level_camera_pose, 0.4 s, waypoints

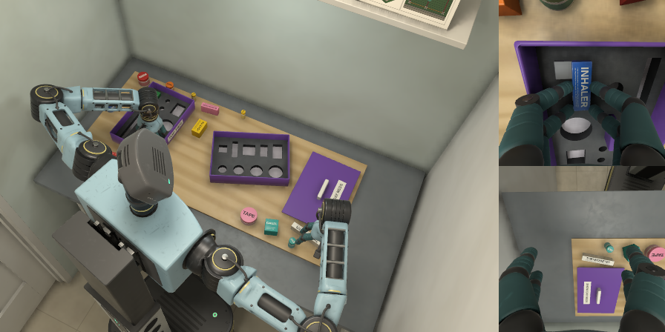R 255 1336 536, 0 100 0, -90 0 43, 112, tips 19 -66 131, 19 66 131, -19 66 131, -19 -66 131. L -305 1503 1018, -8 100 4, -88 -9 47, 19, tips 18 17 131, 19 -18 130, -19 -18 130, -19 17 130. Base. Camera 1555, 3 86 51, 100 -3 0
R564834384500600500410500543112t500500500i500500500m500500500r500500500 L424876505492600504412491547019t500500500i500500500m500500500r500500500 B500500500

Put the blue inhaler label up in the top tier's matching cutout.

L424876505492600504412491547021t500502500i500498500m500498500r500502500
